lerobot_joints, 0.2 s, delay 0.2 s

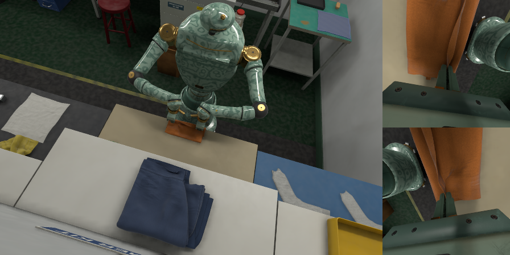R joints 67 28 -73 110 102 -122 26, 443 -95 27, 5 1 -100, 100 0 5, 2. L joints 86 27 -95 108 102 -99 23, 439 80 23, 3 0 -100, -100 0 -3, 3. Torso joints 273. Base. Camera 1065 72 1198, -46 -3 -89, -26 96 10
{"right_j1.pos": 67.1, "right_j2.pos": 28.4, "right_j3.pos": -72.7, "right_j4.pos": 109.6, "right_j5.pos": 101.7, "right_j6.pos": -121.7, "right_j7.pos": 25.7, "right_grip.pos": 2, "left_j1.pos": 85.7, "left_j2.pos": 27.2, "left_j3.pos": -95.2, "left_j4.pos": 107.9, "left_j5.pos": 102.4, "left_j6.pos": -99.3, "left_j7.pos": 22.9, "left_grip.pos": 2, "t1.pos": 272.7, "forward.pos": 0.0, "left.pos": 0.0, "turn_left.pos": 0.0}

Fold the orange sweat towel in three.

{"right_j1.pos": 65.3, "right_j2.pos": 28.0, "right_j3.pos": -72.3, "right_j4.pos": 108.4, "right_j5.pos": 99.8, "right_j6.pos": -120.9, "right_j7.pos": 24.0, "right_grip.pos": 2, "left_j1.pos": 84.2, "left_j2.pos": 26.9, "left_j3.pos": -95.5, "left_j4.pos": 106.6, "left_j5.pos": 100.9, "left_j6.pos": -98.3, "left_j7.pos": 21.8, "left_grip.pos": 3, "t1.pos": 280.6, "forward.pos": 0.0, "left.pos": 0.0, "turn_left.pos": 0.0}
